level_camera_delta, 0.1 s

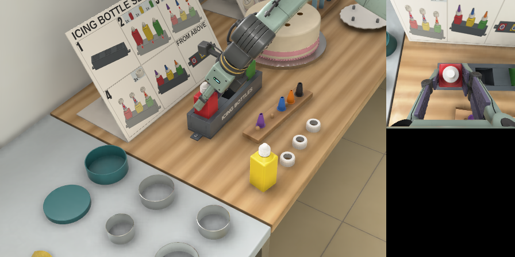R -9 776 980, -41 86 30, 58 -1 82, 43. Base. Camera 869, -4 66 75, 100 5 0

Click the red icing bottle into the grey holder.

R501516500500500500488 B500500500
